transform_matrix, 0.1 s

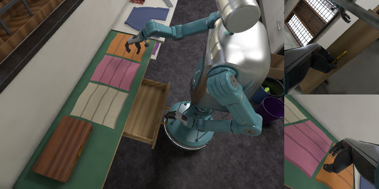R 577 -69 893, 0 0 -100, 100 0 0, 43, tips 15 18 124, 21 76 125, 4 76 125. L 246 222 682, 79 0 -62, -62 -1 -79, 0, tips 15 -40 123, 21 -50 124, 4 -50 123. Base. Camera 310 730 1696, 12 -52 -85, -96 -29 4
right matrix: 0.001 1.000 -0.004 0.577 1.000 -0.001 0.000 -0.069 0.000 -0.004 -1.000 0.893; gripper: 0.043; thumb: 0.015 0.018 0.124; index: 0.021 0.076 0.125; middle: 0.004 0.076 0.125
left matrix: 0.005 -0.617 0.787 0.246 -1.000 -0.007 0.001 0.222 0.005 -0.787 -0.617 0.682; gripper: 0.000; thumb: 0.015 -0.040 0.123; index: 0.021 -0.050 0.124; middle: 0.004 -0.050 0.123
base: 0.000 0.000 0.000

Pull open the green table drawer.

right matrix: 0.001 1.000 -0.003 0.576 1.000 -0.001 0.000 -0.069 0.000 -0.003 -1.000 0.893
left matrix: 0.003 -0.616 0.788 0.239 -1.000 -0.004 0.001 0.222 0.002 -0.788 -0.616 0.686; thumb: 0.017 -0.069 0.108; index: 0.019 -0.033 0.116; middle: 0.004 -0.047 0.122
